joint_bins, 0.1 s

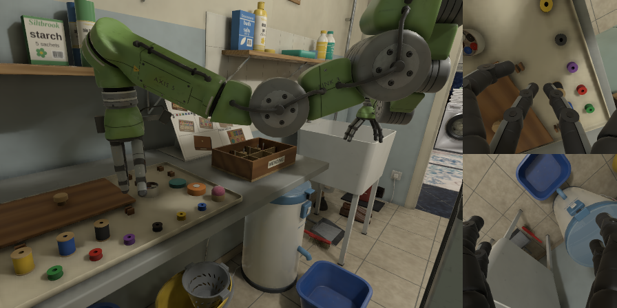R joints 61 5 31 76 121 147 13, 292 -583 62, 0 0 -100, 68 73 0, 126, tips 18 -74 147, 18 74 147, -18 74 147, -18 -74 147. L joints 36 3 51 59 113 158 47, 445 449 108, -4 -7 -100, -87 49 0, 126, tips 18 106 126, 18 -36 142, -18 -9 155, -18 13 156. Torso joints 809. Base. Camera -33 688 331, 63 -71 -31, -74 -67 5

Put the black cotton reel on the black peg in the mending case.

128 128 128 128 128 128 128 255 128 128 128 128 128 128 128 128 128 128 128 128 134 137 117 127 135 120 128 255 128 128 128 128 127 128 128 128 128 128 128 128 128 128 128 128
